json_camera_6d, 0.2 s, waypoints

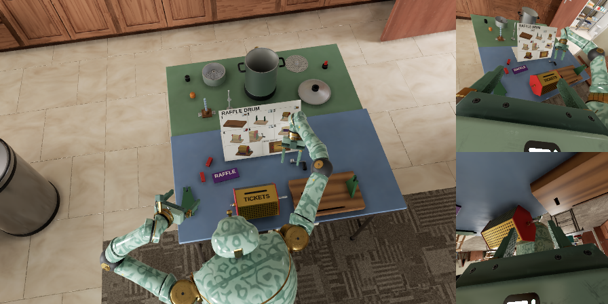R 305 47 1789, -12 94 31, 98 17 -14, 63. L -170 177 1415, 44 -45 78, 90 27 -35, 110. Base. Camera 1758, -4 -49 -87
{"right": {"position": [0.305, 0.047, 1.789], "rotation": [0.187, -0.283, 0.941, 0.975, 0.170, -0.143], "gripper": 0.063}, "left": {"position": [-0.170, 0.177, 1.415], "rotation": [0.053, -0.853, -0.519, 0.898, 0.268, -0.349], "gripper": 0.110}, "base": [0.000, 0.000, 0.000]}

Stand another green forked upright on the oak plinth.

{"right": {"position": [0.307, 0.046, 1.790], "rotation": [0.186, -0.282, 0.941, 0.975, 0.173, -0.141], "gripper": 0.063}, "left": {"position": [-0.168, 0.176, 1.416], "rotation": [0.056, -0.854, -0.518, 0.898, 0.269, -0.347], "gripper": 0.110}, "base": [0.000, 0.008, 0.010]}
